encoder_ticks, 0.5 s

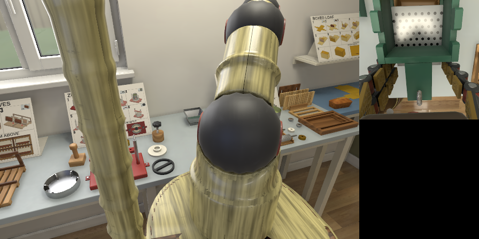R joints 31 55 20 60 0 44 -37, 659 -383 91, 0 0 -100, 10 -100 0, 75. Torso joints 415. Base. Camera -240 148 690, 86 -17 -48, -22 -98 -4
2406,2674,2281,2735,2050,2543,1626,75,415,0,0,2048

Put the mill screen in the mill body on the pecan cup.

2409,2668,2287,2743,2050,2534,1622,86,415,0,0,2048
